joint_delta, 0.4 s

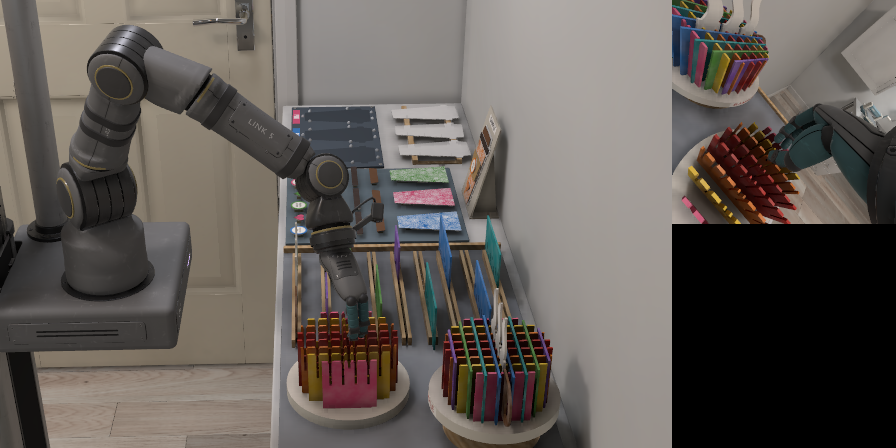R joints 58 21 41 112 -63 48 102, 451 -228 941, 6 4 -100, 19 -98 -3, 12, tips 13 27 104, 18 51 105, 4 52 105. Torso joints 530. Base. Camera 390 -1490 1811, 2 87 -49, 100 -3 0

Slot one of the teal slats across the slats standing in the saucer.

R422553563454450499437501t500500500i500500500m500500500 B500500500
